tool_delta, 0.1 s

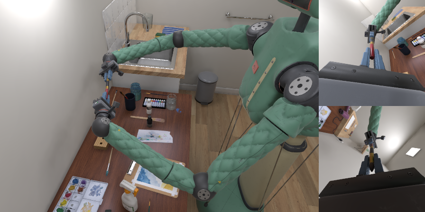R -263 679 981, 12 1 -99, 80 -60 9, 14. L -247 682 838, -11 -1 99, 49 87 6, 12. Base. Camera 1130, 2 66 75, 100 -2 0

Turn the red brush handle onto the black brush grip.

R500500500501500553486 L500500501501500554488 B500500500
